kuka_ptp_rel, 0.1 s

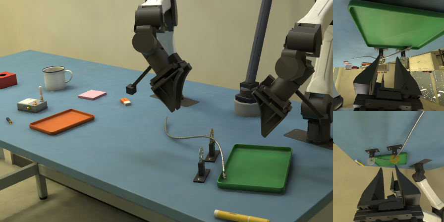R joints 40 32 62 65 55 -70, 387 57 140, -15 62 -77, -90 -40 -15, 34. L joints -15 -30 137 54 53 -72, 275 286 93, 40 -51 -76, 87 48 14, 41. Camera 1336 1107 634, -62 -71 -34, -74 67 -6

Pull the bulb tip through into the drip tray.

R: GRIP(33.3)
L: PTP_REL {A1 -0.67, A2 0.00, A3 -1.72, A4 2.84, A5 -0.18, A6 -0.61}
